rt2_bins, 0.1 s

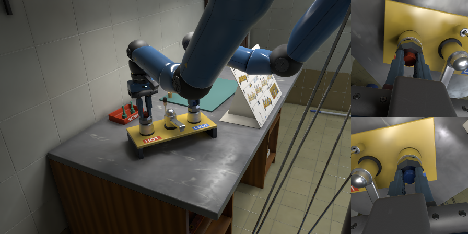R 553 -55 143, 2 0 -100, -27 -96 -1, 21. L 605 136 143, 2 0 -100, -27 -96 -1, 21. Base. Camera -223 632 601, 71 -54 -45, -63 -78 -5

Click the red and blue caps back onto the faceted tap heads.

0 128 128 130 128 128 128 255 128 128 130 128 128 128 255 128 128 128
